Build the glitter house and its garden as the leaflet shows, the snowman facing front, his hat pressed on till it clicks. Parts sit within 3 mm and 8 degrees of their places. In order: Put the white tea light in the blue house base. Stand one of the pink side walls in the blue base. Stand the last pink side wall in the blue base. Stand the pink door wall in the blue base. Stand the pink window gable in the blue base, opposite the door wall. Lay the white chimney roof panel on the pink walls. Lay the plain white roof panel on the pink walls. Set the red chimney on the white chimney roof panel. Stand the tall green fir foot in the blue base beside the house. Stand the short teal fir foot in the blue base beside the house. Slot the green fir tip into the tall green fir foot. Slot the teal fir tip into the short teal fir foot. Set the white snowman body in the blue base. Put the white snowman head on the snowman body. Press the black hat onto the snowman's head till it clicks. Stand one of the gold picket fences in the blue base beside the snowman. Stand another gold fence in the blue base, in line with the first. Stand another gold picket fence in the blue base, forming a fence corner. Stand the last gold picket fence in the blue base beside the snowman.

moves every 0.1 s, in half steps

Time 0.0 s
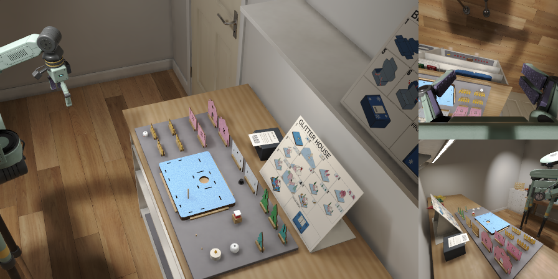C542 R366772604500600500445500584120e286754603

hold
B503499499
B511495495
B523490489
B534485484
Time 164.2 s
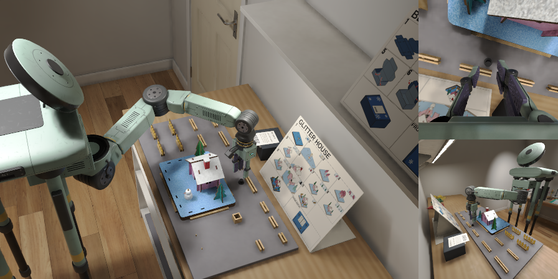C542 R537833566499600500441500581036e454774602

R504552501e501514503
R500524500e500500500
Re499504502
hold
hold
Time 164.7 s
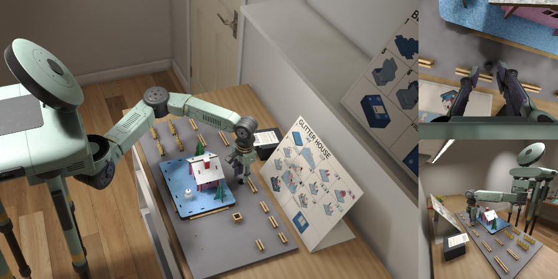C542 R537837566500600500442500581036e454776602

hold
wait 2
R499514502
R501528503
R502530501
R500524500500500500471
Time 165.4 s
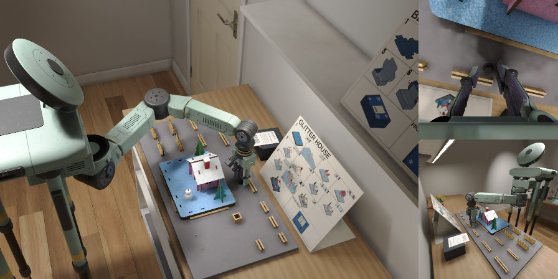C542 R537842566500600500441500581036e455779603

R498514499
R500506500
hold
hold
hold
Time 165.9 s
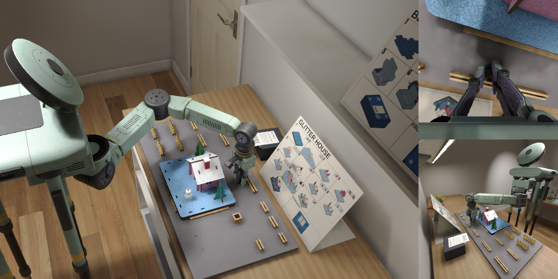C542 R537843566500600500441500581014e455779603

hold
hold
hold
R500490500
R500476500
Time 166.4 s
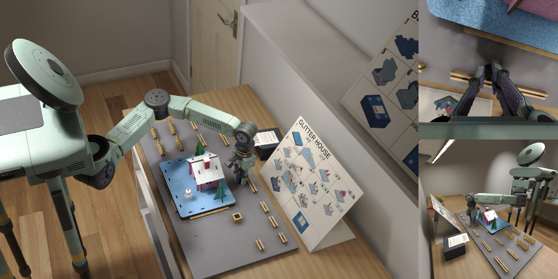C542 R537842566500600500442500581013e455779603

R500460500
R500454500
R500460500
R500472500
R500484500
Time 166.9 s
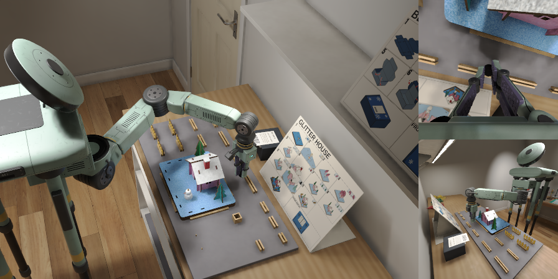C542 R537832566500600500441500581013e454774602

hold
hold
hold
R498480499
R496456499500498500500
R490428494500496500500
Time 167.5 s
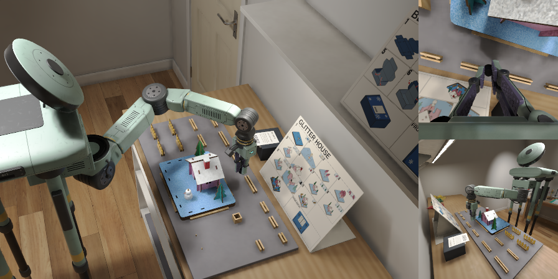C542 R537826566500600500441500580013e454772601

R478410490500494500500
R460412480502488501500
R442420471499482502500
R426436463499480502500
R413452458499476502500
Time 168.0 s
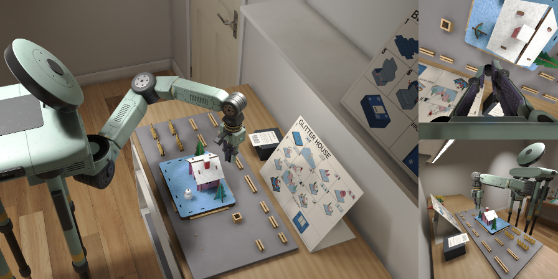C542 R522805559501600501430500571013e446760602

R407470453499472502500e447478516
R405484453499472502500e454498519
R402494454499472504500e455498517
R401504451497470503500
R410526455497472501500e463510518
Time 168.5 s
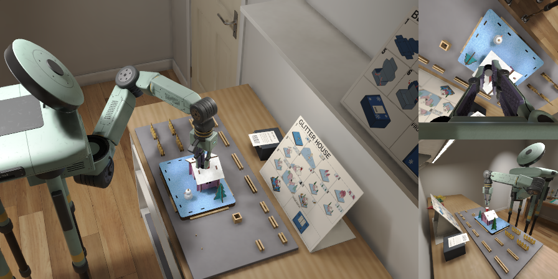C542 R497802546501600500414500550013e432755606

R421552461499476502500e480536524
R444576472499484504500
R466588483497490503500
R485574490
R493550495
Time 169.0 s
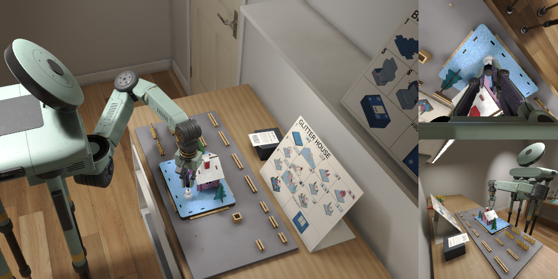C542 R486821540499600499409500541013e429764611

R498524499
hold
R500500500
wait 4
R500504500
R500508500500498500500
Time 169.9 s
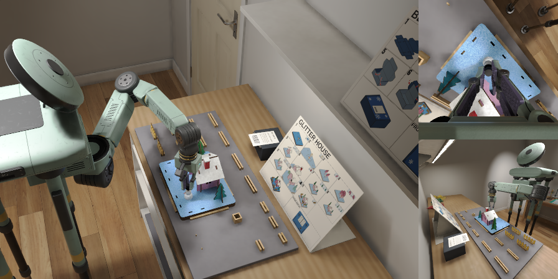C542 R486824540499600499409500541013e429766611

R500512500
R500512500
R500510500
R500508500
hold
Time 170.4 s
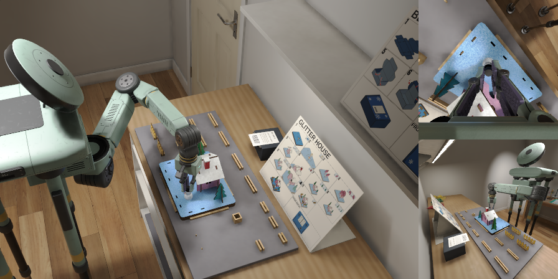C542 R486826540499600499408500540013e429767611

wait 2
R500504500
R500506500
R500508500500498500500
R500512500
R500510500
hold
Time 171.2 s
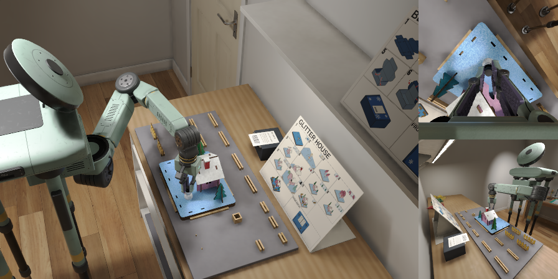C542 R486827540500600499408500539013e429767611

R500506500
R500502500
R500500500
R500498500
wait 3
R500498500500500500513
hold
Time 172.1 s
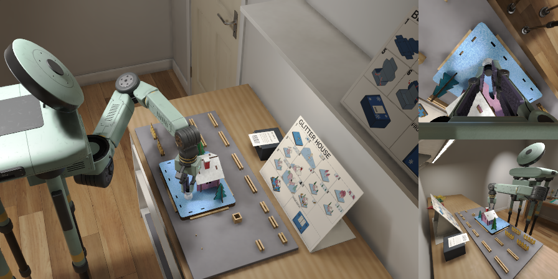C542 R486827540500600499408500539015e429767611

hold
hold
hold
hold
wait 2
R500482500
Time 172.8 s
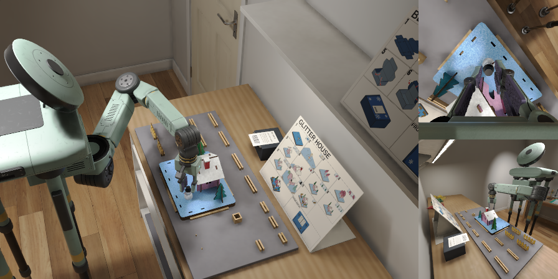C542 R485826540500600499408500539026e429767611

R500464500
R499444504
R498428512502498501500
R495422535502490501500
R491430557500484500497
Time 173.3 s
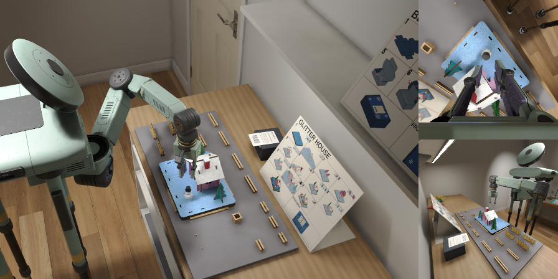C542 R485809545500600500406500535026e425761610

R486460580500480500500
R483492594500476500500
R483516601499472502500
R482528602502472501500e422526513
R482534598502474501500e429522507
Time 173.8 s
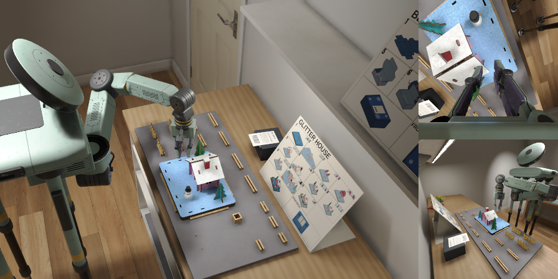C542 R480809571500600499401500512023e405766615

R482534598502474501500
R484534599502474501500
R484534599502474501500
R483534601502474501500
R484534599502474501500
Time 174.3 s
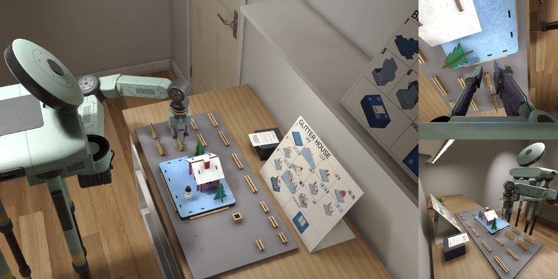C542 R476817595500600499400499491023e390773615

R484534599503474499500
R484534597503474499500
R483534594502474501500
R485532589502476501500
R490532560501484498500
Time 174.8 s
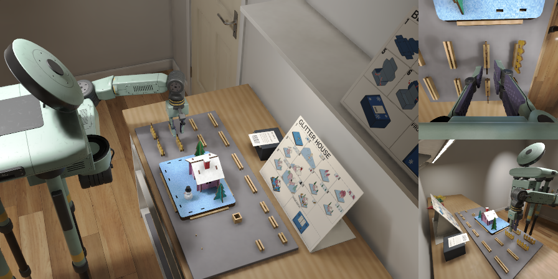C542 R471827622500600499406499466023e383779615

R495532530503492499500
R498520510
R501506503
R500500500500500500500
hold
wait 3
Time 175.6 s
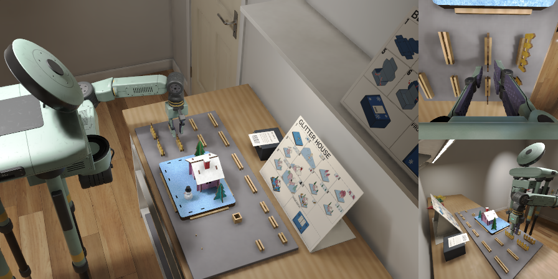C542 R471831624500600500407500464023e382781615

R502510501
R502522501
R500530500
R500532500
R500526500
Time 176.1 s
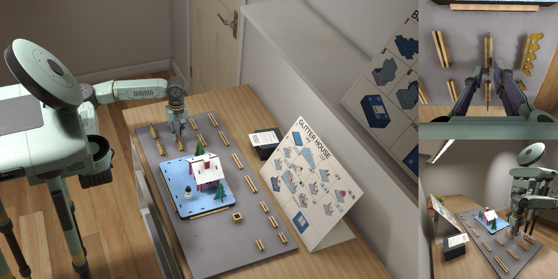C542 R471837624500600500407500464023e382784615

R500518500500500500477
R500510500
R500504500
hold
hold
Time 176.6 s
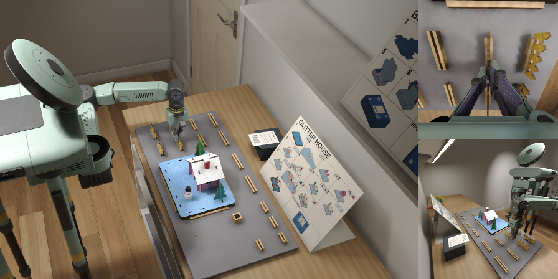C542 R471839624500600500407500464004e382785615

R500500500
hold
R500498500
R500488500
R500476500
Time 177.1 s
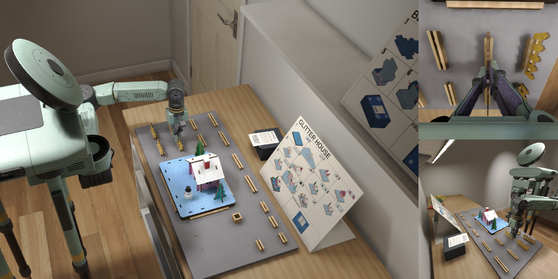C542 R471838624500600500407500464003e382785615

R500464500
R500458500
R500460500
R500470500
R500484500
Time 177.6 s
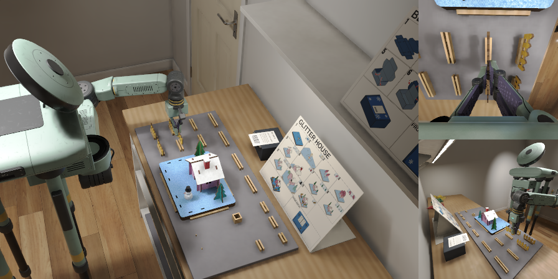C542 R471829624500600500407500464003e382780615

hold
R500500500
hold
R500496500
R501482498
R500464494
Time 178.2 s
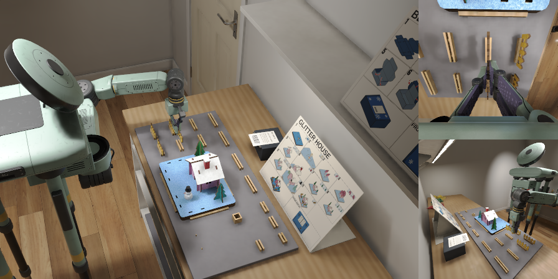C542 R471825624500600500407500464003e382779615

R501448470
R502444445e500452489
R503466420e498440484
R503490403e499454487
R503506398e504480495
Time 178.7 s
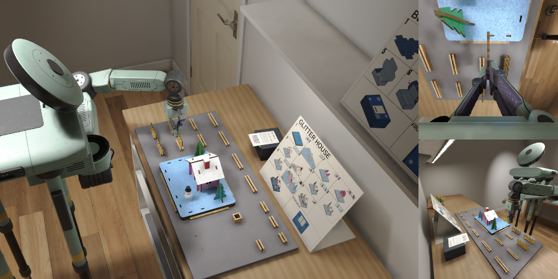C542 R472817605500600501407500464003e382767612

R503510398
R503512396e521502506
R504512394e531506510
R504512394498500499500
R504510394
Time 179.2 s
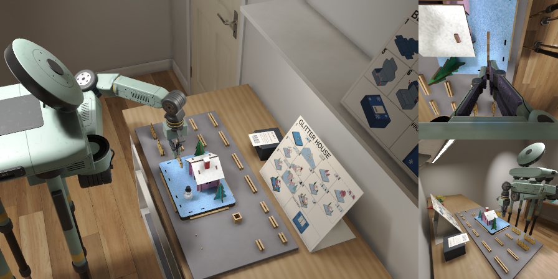C542 R472820577500600501407500464003e389765613

R505510397
R504510394
R503512396e572492502
R504514401e585514507
R505534414e586532510
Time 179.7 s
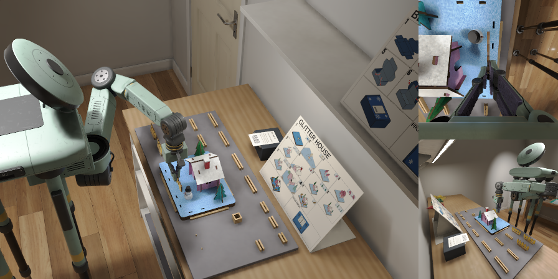C542 R473823550500600501407500464003e407762613

R504552435e571526504
R502552462e542518501
R501540485e516514504
R499522497
hold
